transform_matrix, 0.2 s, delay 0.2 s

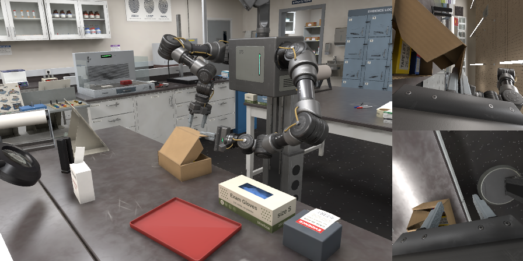R 357 -155 157, 19 -17 -97, -98 -2 -19, 70. L 443 57 173, 55 -83 10, -20 -1 98, 2. Base. Camera 1117 1215 582, -46 -84 -28, -87 49 -4
right matrix: -0.008 -0.982 0.188 0.357 -0.985 -0.025 -0.172 -0.155 0.174 -0.187 -0.967 0.157; gripper: 0.070
left matrix: 0.812 -0.197 0.550 0.443 0.559 -0.009 -0.829 0.057 0.168 0.980 0.103 0.173; gripper: 0.002
base: 0.000 0.000 0.000

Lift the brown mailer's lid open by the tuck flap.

left matrix: 0.831 0.077 0.551 0.458 0.552 0.007 -0.834 0.057 -0.068 0.997 -0.036 0.200; gripper: 0.000
